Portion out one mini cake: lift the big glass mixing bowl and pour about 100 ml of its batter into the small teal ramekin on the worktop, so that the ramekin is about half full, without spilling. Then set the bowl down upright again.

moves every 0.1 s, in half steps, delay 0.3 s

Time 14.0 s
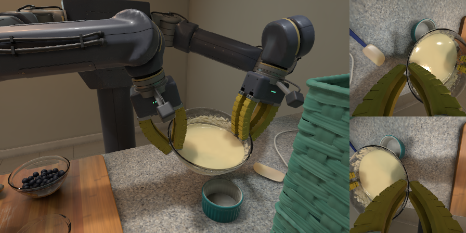C523 R498563356526596512405528483002e398513332 L542563369472596496411472464002e587534448

R501492497514500503500 L501492497514500503500
R501492497514500503500 L502492496514500503500
R501494497511500503500 L501494497511498503500
R499494498508500502500 L501494497508498502500
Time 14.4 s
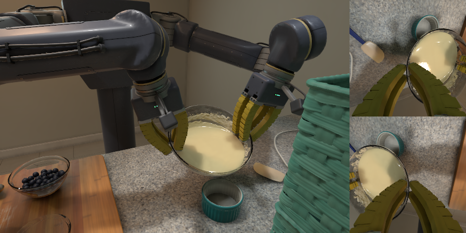C523 R498563355523595522405526486002e399514332 L542563368469595506412474461002e586530444

R499494498505500501500 L502494499505500501500
hold
hold
hold
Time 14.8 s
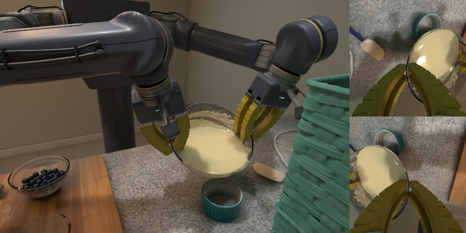C523 R499562355521593530404525488002e400515332 L543562367467593514413475459002e584527440

L500496500
hold
hold
hold
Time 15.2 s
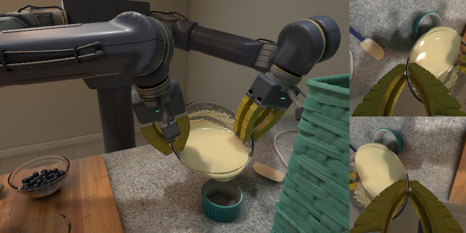C523 R499562355521593531404525489002e401515332 L543562367466593515412475459002e584527440

hold
hold
hold
R500496500501500502500
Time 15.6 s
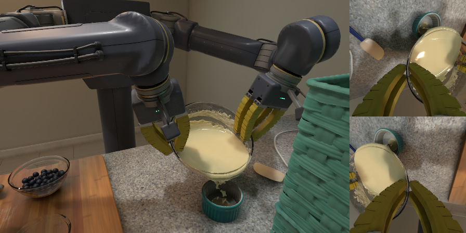C523 R499562355521593531404525489002e400515332 L543562367466593515412475459002e584527440

L502496499503498501500
hold
R499496498502500499500
hold
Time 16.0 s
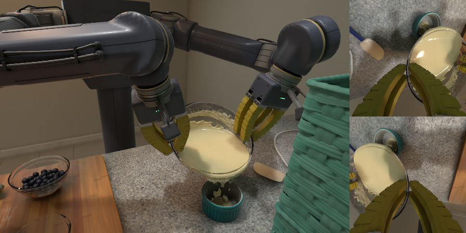C523 R499562355520593531404525489002e401515332 L543562367466593515412475459002e584527440

hold
R498494501
hold
hold
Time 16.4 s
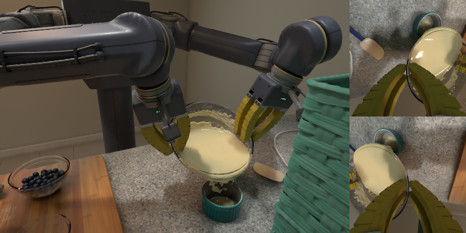C523 R499562354520593532404525489002e401515332 L543562367466593516413475458002e584526439

hold
hold
L502494499502500499500
hold
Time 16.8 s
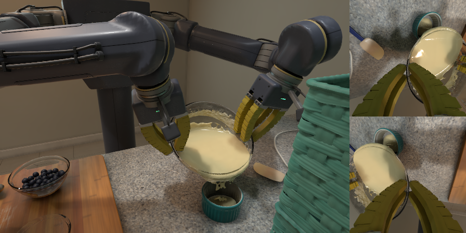C523 R499562355520593532404525489002e401515332 L543562367466593516413475458002e584526439

R499496498501500502500
hold
hold
hold
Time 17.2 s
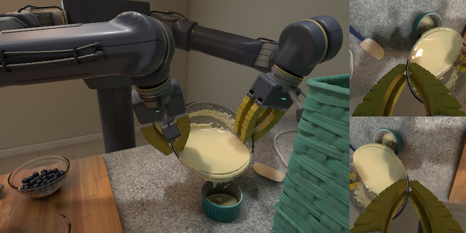C523 R499562355520592532404525489002e401515332 L543562367466593516412476458002e584526439

hold
R497496499502500499500
hold
hold
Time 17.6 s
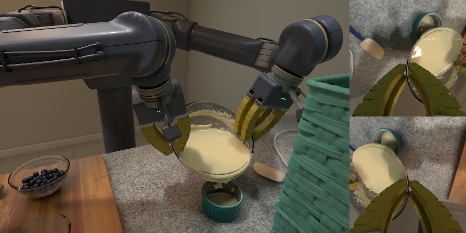C523 R499562354520593532404524489002e401515332 L543562367466593517412476458002e584526439

L503496501501500502500
hold
hold
L502496499502498499500
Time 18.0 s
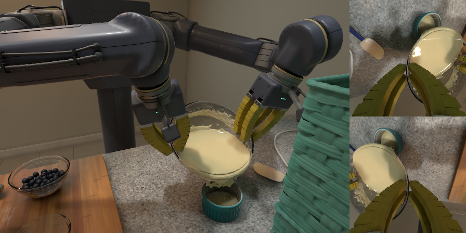C523 R499562354520592533404525489002e401515332 L543562367466593517413476458002e584526439

R499496498501500502500
hold
hold
L501494502500500500500
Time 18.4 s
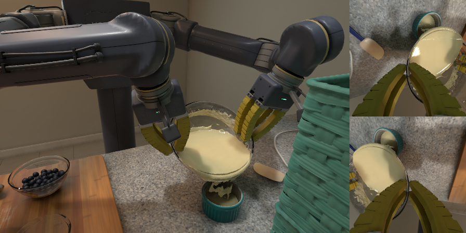C523 R499562354520592533404525490002e401515332 L543562367466592517413475458002e584526439

hold
hold
R497496499
hold
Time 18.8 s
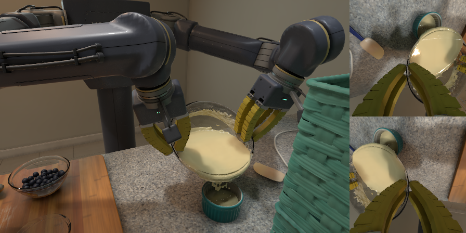C523 R499562354520592534404524490002e401515332 L543562367466592517413475458002e584526439

hold
hold
hold
hold
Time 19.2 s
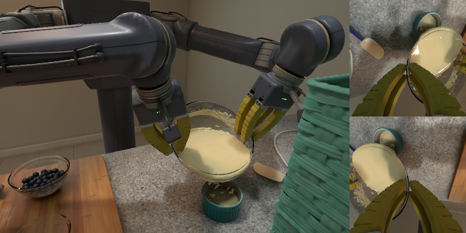C523 R499562354520592534404524490002e401515332 L543562367466592517413475458002e584526439

R498498501493500497500 L501498502493500497500
R497498502486500497500 L500500504488500496500
R496498505483500494500 L500500507483500494500
R498498504481500495500 L501500506481500495500
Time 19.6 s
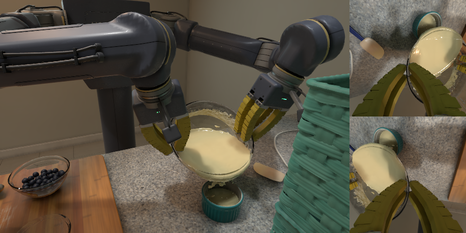C523 R499562354520592534404524490002e401515332 L543562367466592517413475458002e584526439

R498502504481500495500 L500500504481500495500
R498500504482498497500 L500500504484500496500e505526525
R498500504486498497500 L500498504485500495500e505524520
R497496502488500496500 L499498503488500496500e503516517
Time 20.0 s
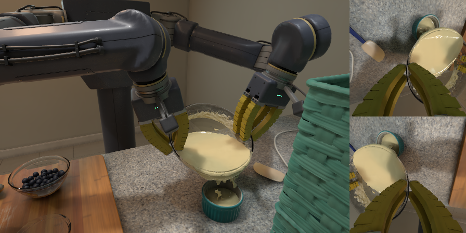C523 R499563355523594523404527487002e399514332 L543562368469595507412474461002e586529443

R497496502491500496500 L501496502492500498500e504506511
L500498500495500499500e502504508
R499498498497500499500 Le503500505
hold
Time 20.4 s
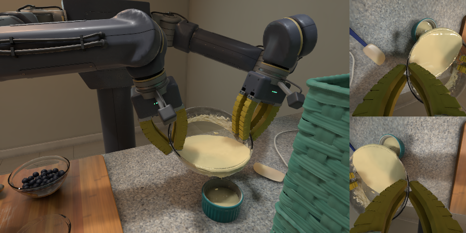C523 R498563356526596513405528484002e399513332 L543563368472596496411473464002e587534448

R498496501497498499500
L503496501497500499500
R498496501497500499500
hold
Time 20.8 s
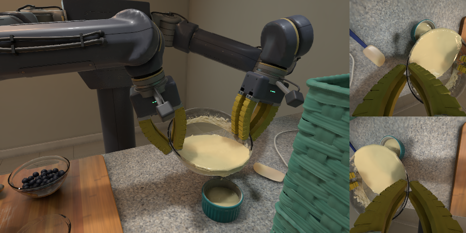C523 R498563356527596510406528483002e398513332 L542563368473596494411472464002e587534449

L500496500499498498500
R499496498497498499500
L501496502497500499500
R500496500497500499500 L503496501
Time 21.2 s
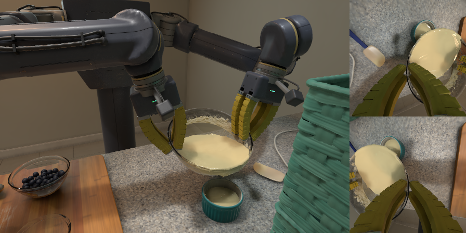C523 R498563356527596509406528483002e398512332 L543563368473596493411472465002e587535449

R498496501 L503496501497500499500
R497496499498500501500
L500496500
R497496499497500499500
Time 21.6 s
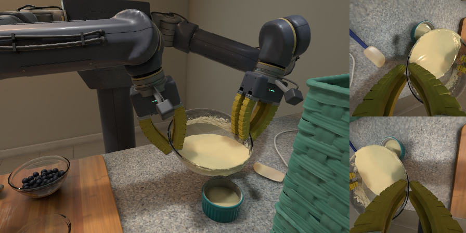C523 R498563356528596507406529482002e398512332 L543563368473596491411472465002e587535450

L500496500497500499500
R498496501497500499500
hold
R499494498497498499500
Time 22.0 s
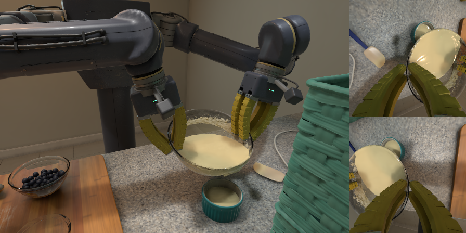C523 R498563356528596506406528482002e398512332 L543563368474596490410472465002e587535450

L501496502497498499500
hold
R498496501497500499500 L503496501
L502494499499500498500
